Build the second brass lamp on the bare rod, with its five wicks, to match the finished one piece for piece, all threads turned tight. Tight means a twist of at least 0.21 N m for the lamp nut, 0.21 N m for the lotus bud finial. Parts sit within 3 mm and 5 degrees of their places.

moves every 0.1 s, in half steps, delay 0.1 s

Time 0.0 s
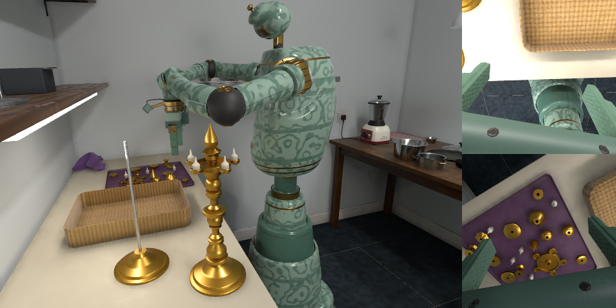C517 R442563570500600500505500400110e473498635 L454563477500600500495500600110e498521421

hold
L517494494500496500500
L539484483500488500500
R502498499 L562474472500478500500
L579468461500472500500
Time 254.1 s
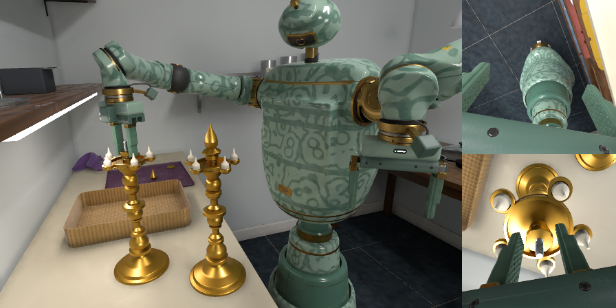C517 R435549418501600500593499462039e455507486 L570562363500600501407500536110e637480366

R500500500500390500500
R501500502498392501500
R501500502498390501500
R501498502501390502500
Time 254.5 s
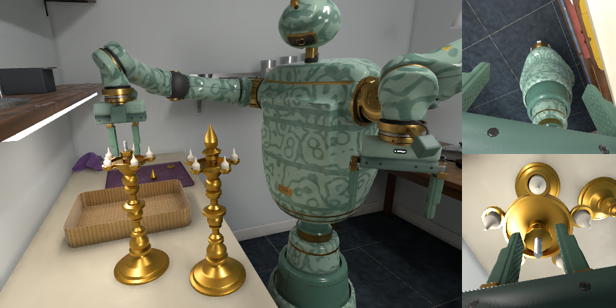C517 R435549418501600499591500541039e455513485 L570562363500600501407500536110e637480366

R500498500501390502500
R500500500500390500500
R500500500500390500500
R502500499498390501500e500512496
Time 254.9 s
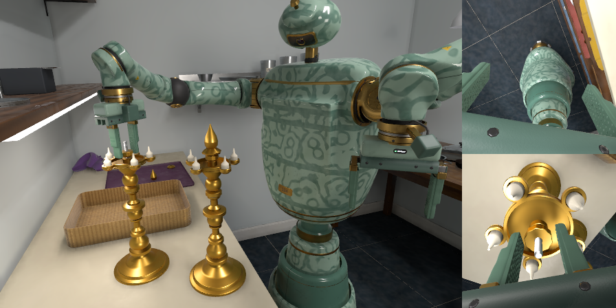C517 R435549418501600500533500594039e455518483 L570562363500600501407500536110e637480366

R501500502498390501500e498502501
R501498502501390502500e500496500
R501498502501392502500e500496500
R502500499500392500500e501502497
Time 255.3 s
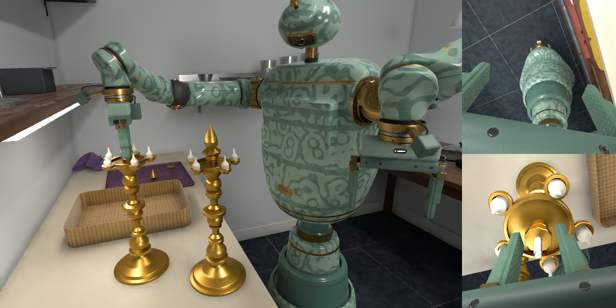C517 R435549418500600501454499589039e455518483 L570562363500600500407500536110e637480366

R500500500500414500500e500500500
R500498500500442500500
R501498502498468501500
hold
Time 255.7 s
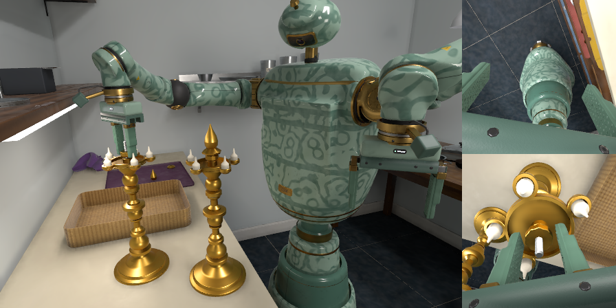C517 R435549418500600500419500558039e455518483 L570562363500600501407500536110e637480366

hold
R500500500502502499461
hold
R500498500500500500500
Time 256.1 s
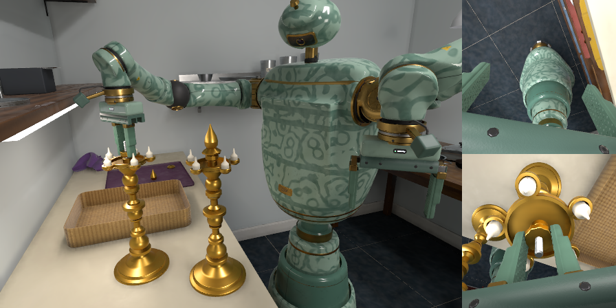C517 R435549418500600500418500558028e455518483 L570562363500600500407500536110e637480366

hold
R500498500500504500500
R500498500500538500500
R500498500500582500500
R500498500500606500500
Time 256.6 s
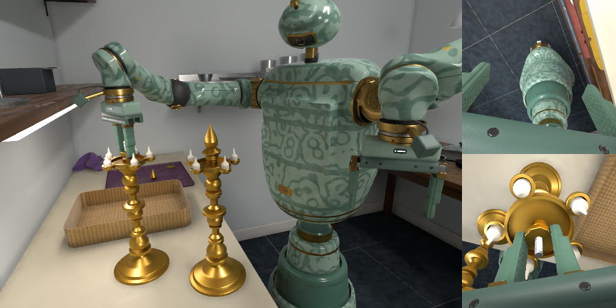C517 R435549418500600501438500579028e455516483 L570562363500600500407500536110e637480366

R500500500500612500500 L500500500
R500500500500612500500
R501500502500614500500
R501500502500614500500
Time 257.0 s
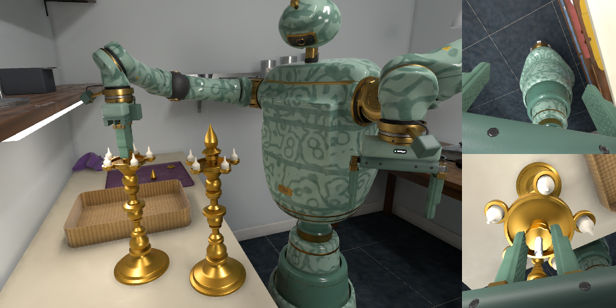C517 R435549418500600500517500599028e455510485 L570562363500600501407500536110e637480366

R501500502500614500500
R501500502500614500500
R501500502500612500500
R501500502500612500500
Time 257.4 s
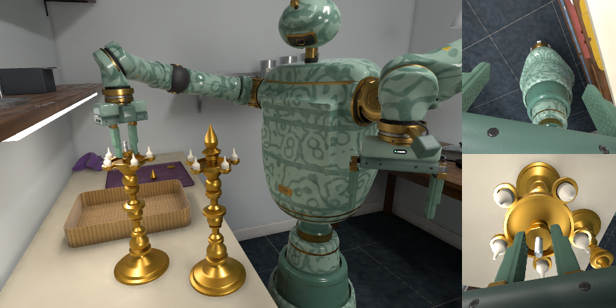C517 R435549418500600500590500544028e455505487 L570562363500600501407500536110e637480366

R501500502502614499500
R501500502502614499500
R503500503500614500500
R503500503500612500500
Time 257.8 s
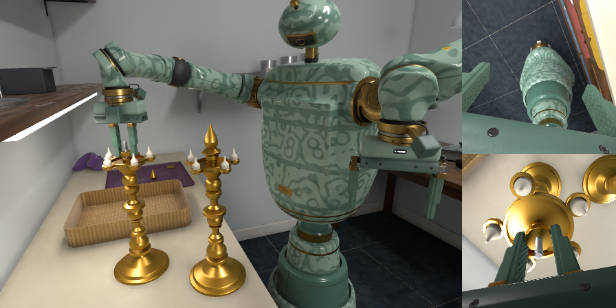C517 R434549418500600499596500473028e457499487 L570562363500600501407500536110e637480366

R503500503502612499500e513472499
R503500503501614497500
R503500503501614497500e505490496
R503500503500614500500e500498500
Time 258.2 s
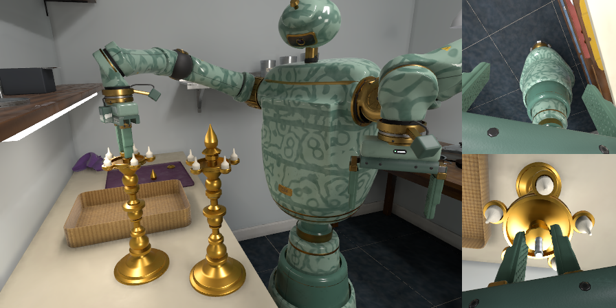C517 R434549418500600500535500406028e459495486 L570562363500600501407500536110e636480366

R503500503500612500500e498502501
R503500503500612500500e498502501
R503500501500612500500
R504500500500614500500
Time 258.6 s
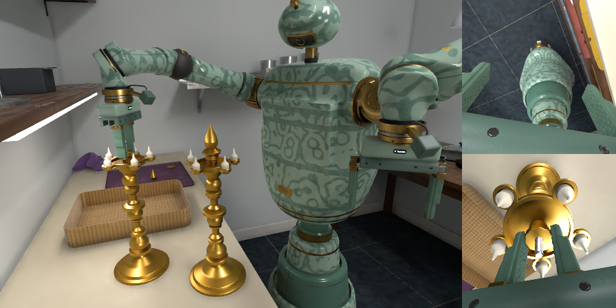C517 R434549418499600500463500407028e459494486 L570562363500600500407500536110e637480366

R504502500500612500500
R503500501500576500500
R503500501500530500500
hold
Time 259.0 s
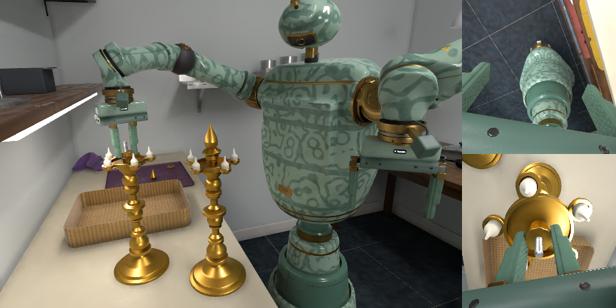C517 R434549418499600500420499440028e461491485 L570562363500600501407500536110e636480366

hold
R503500501500500500511
hold
hold
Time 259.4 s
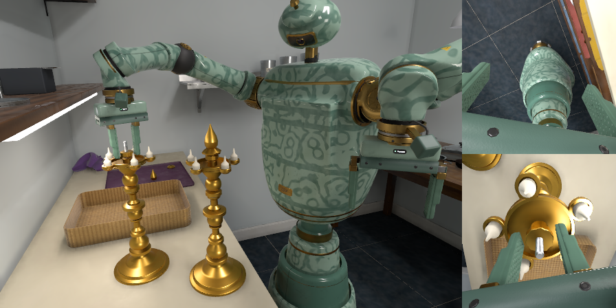C517 R435549418499600500420499441039e461491485 L570562363500600501407500536110e637480366

hold
R500500500500482500500
R502500499500440500500
R502500499500406500500
R501498502500392500500
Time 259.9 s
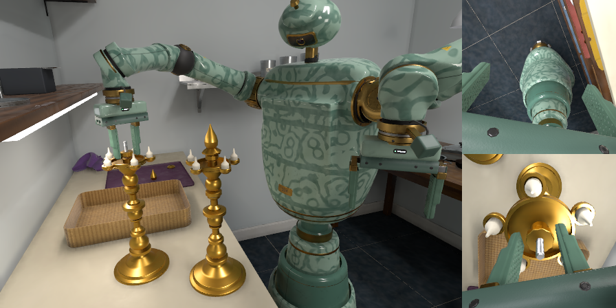C517 R435549418499600500440500420039e459493486 L570562363500600501407500536110e637480366

R499498503500390500500
R501500502500390500500
R500500500500390500500
R500500500500390500500
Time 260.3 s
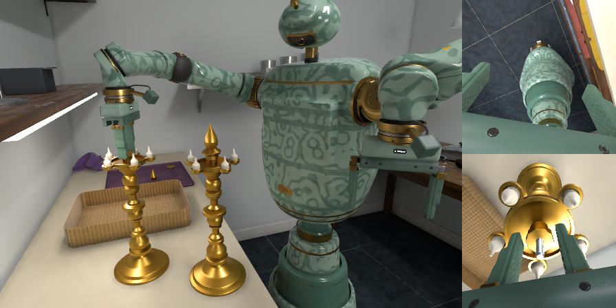C517 R435549418500600500526500404039e457500487 L570562363500600501407500536110e637480366

R500500500500390500500
R500500500500390500500
R501498502500390500500
R501500502500390500500
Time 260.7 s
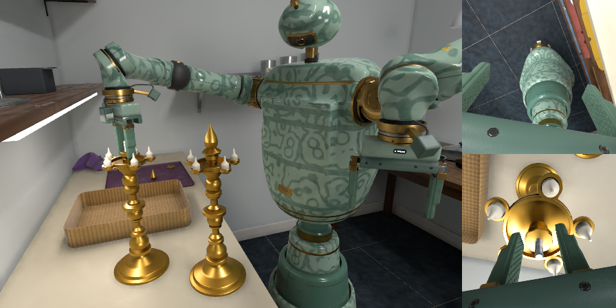C517 R435549418500600500588500453039e455506487 L570562363500600501407500536110e637480366

R502500499500390500500
R502500499501390502500
R500498500501390502500
R501500502500390500500
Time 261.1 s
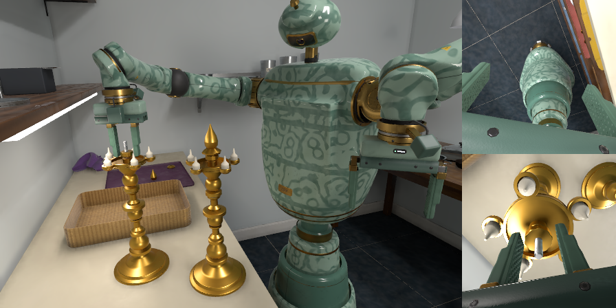C517 R435549418500600500595500532039e455511485 L570562363500600501407500536110e637480366

R501500502500392500500
R500500500498390501500
R500498500498390501500
R501500502500390500500
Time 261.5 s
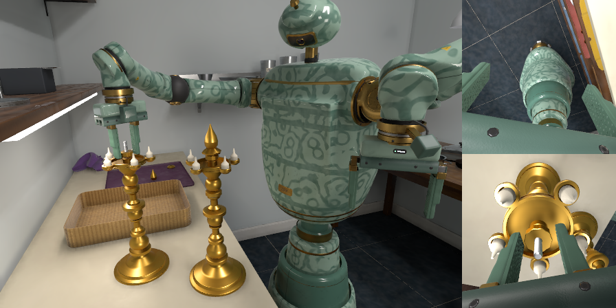C517 R435549418500600500551500586039e455517484 L570562363500600501407500536110e637480366

R503500501501390502500e502512493
R502500499501392502500e501502497
R500498500500390500500e501494502
R501498502500390500500
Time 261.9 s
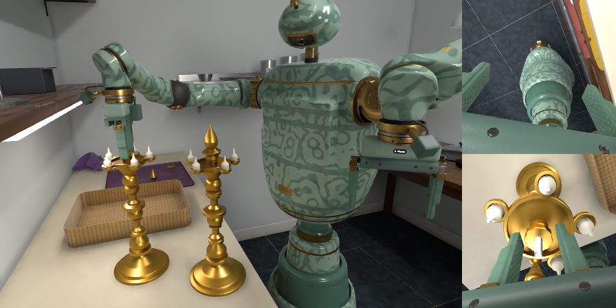C517 R435549418500600500473500596039e455518483 L570562363500600501407500536110e636480366

R499498503500400500500e501504502
R500500500500426500500
R500500500500456500500e500494504
hold
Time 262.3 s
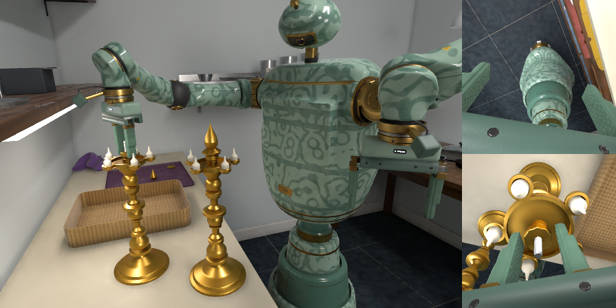C517 R435549418500600501421500561039e455518483 L570562363500600501407500536110e637480366

R501498502498496501500
hold
R500498500500500500461
hold
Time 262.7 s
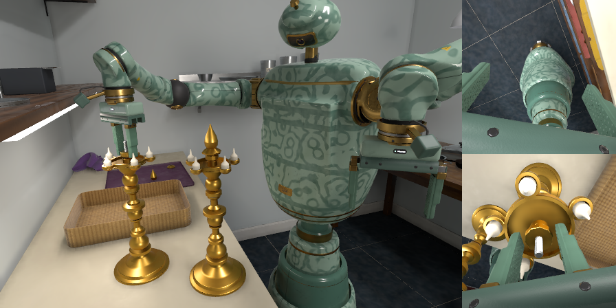C517 R435549418500600500418500558039e455518483 L570562363500600501407500536110e637480366

hold
hold
R500500500500518500500
R500500500500560500500
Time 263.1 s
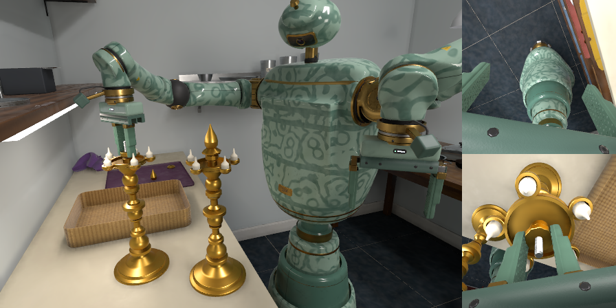C517 R435549418500600500421500561028e455518483 L570562363500600500407500536110e637480366

R500500500500598500500
R500500500500612500500
R500500500500612500500
R501500502500612500500
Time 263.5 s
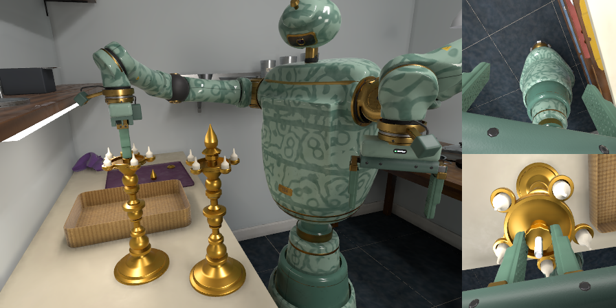C517 R435549418500600500486500599028e455512485 L570562363500600500407500536110e637480366

R501500502500614500500
R501500502500614500500
R501500502500614500500
R501500502499614498500
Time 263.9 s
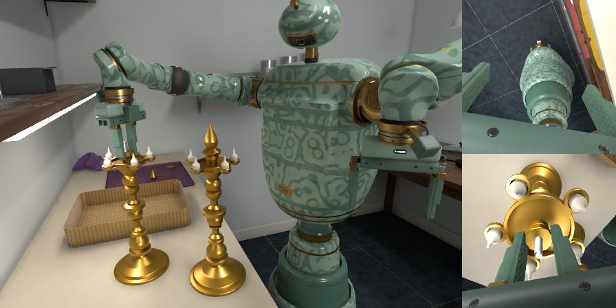C517 R435549418500600500572500570028e455506486 L570562363500600501407500536110e637480366

R501500502499612498500
R501500502500612500500
R501500502502614499500
R503502503502614499500
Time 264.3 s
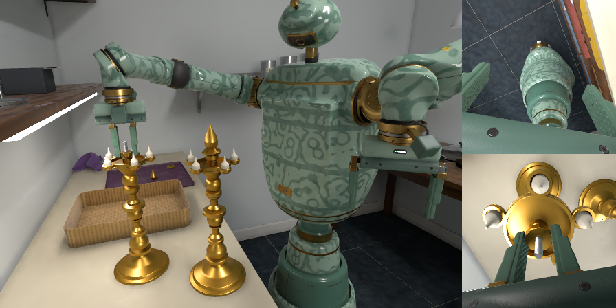C517 R434549418500600499600500493028e456501487 L570562363500600501407500536110e636480366

R503502503502614499500e512468498
R503502503501612497500
R503502503502612499500e507486497
R503502503502612499500
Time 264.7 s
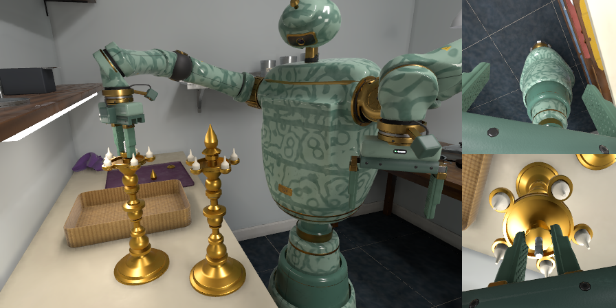C517 R434549418499600500570500429028e458495486 L570562363500600501407500536110e636480366

R503502503502614499500e504494500
R503502503500614500500e499500503
R503502503500612500500e498502501
R503502503499612498500e497502499
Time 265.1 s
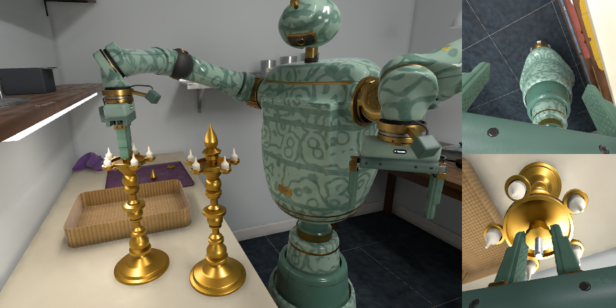C517 R434549418499600500494500400028e459494486 L570562363500600501407500536110e636480366

R503502501499614498500e500500500
R504502500500614500500
R504502500500596500500
R503502501500552500500
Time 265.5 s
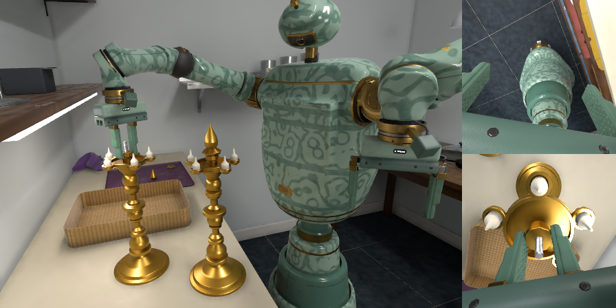C517 R434549418499600500424499435028e460492486 L570562363500600501407500536110e636480366

hold
hold
R501500502500500500500
hold
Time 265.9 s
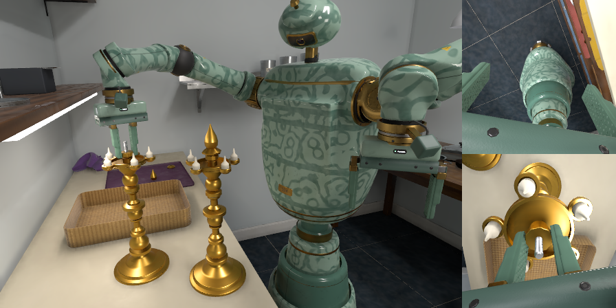C517 R434549418499600500419499441028e460492486 L570562363500600501407500536110e637480366

hold
hold
R501500502500500500500
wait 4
R501500502500500500511
hold
hold
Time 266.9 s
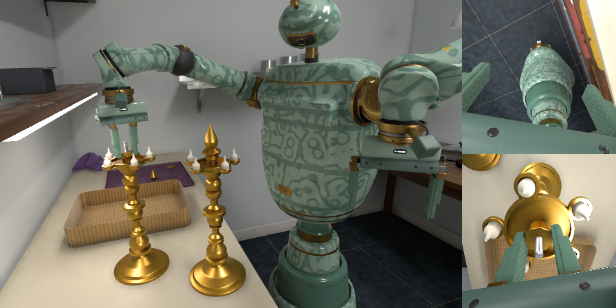C517 R434549418499600500419499441039e460492486 L570562363500600501407500536110e636480366

R500498500
R502498499500478500500
R504500499500434500500
R503502501500402500500
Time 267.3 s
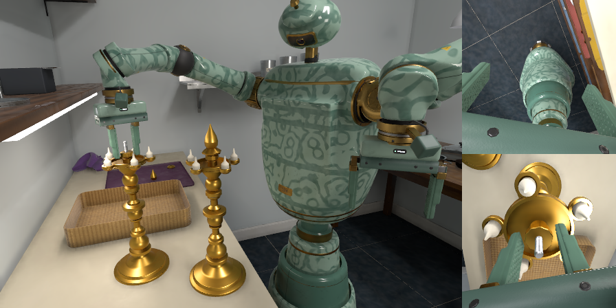C517 R435549418499600500427500431039e459493486 L570562363500600501407500536110e637480366

R501500502500392500500
R500500500500390500500
R500500500500390500500
R500498500500390500500
